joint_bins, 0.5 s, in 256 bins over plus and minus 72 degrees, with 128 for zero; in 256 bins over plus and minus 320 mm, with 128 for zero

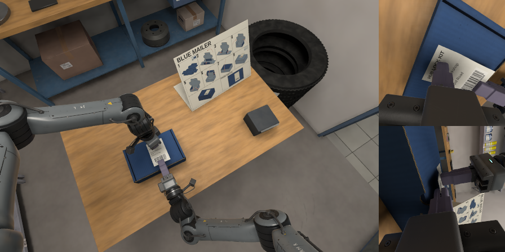R joints 20 5 -113 73 70 -16 -56, 329 141 92, 84 53 -14, 12 7 99, 0. L joints 72 38 -107 96 -62 -10 104, 405 185 90, -9 -9 -99, -67 -73 12, 0. Torso joints 617. Base. Camera 216 6 864, 36 4 -93, 11 -99 0

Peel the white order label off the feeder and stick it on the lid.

128 129 128 129 129 128 127 22 128 128 128 128 128 128 128 1 128 128 128 128
